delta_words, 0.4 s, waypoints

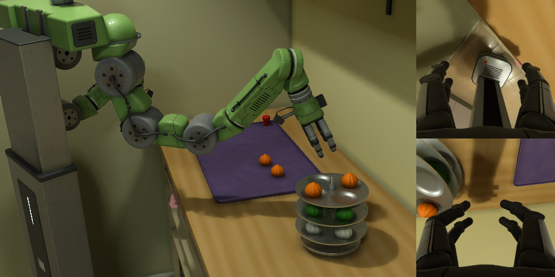R 274 613 1392, 38 92 2, -7 1 100, 53, tips 18 -35 146, 18 34 146, -18 34 146, -18 -34 146. L -303 762 1958, 0 100 0, 83 0 -56, 126, tips 18 74 147, 18 -74 147, -18 -74 147, -18 74 147. Base. Camera 1663, -2 38 92, 100 6 0

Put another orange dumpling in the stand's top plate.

R left 53 down 39 away 142 tipaway 0 open 1t500500500i500500500m500500500r500500500 L right 0 tipaway 0 B500500500
